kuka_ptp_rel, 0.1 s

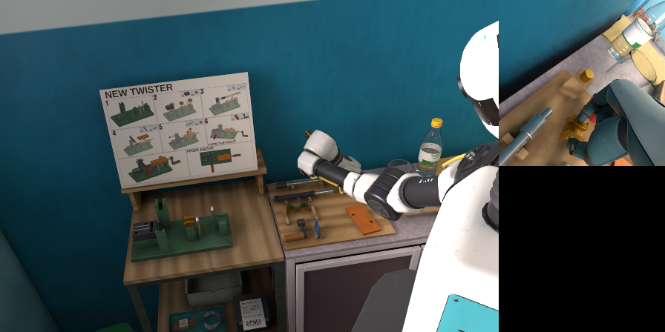R joints 34 30 42 -11 -91 106, 404 -614 34, 0 0 -100, -58 -81 0, 13, tips 15 27 124, 16 64 125, 6 45 63, -10 42 56, -22 42 51. Torso joints 461. Base. Camera 40 427 911, 47 -66 -59, -84 -54 -7

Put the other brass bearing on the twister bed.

PTP_REL {A1 -0.47, A2 0.39, A3 2.17, A4 0.42, A5 -1.71, A6 -0.44}
GRIP(0.0)
SET_thumb({thumb_x 1.1, thumb_y 0.2, thumb_z -0.1})
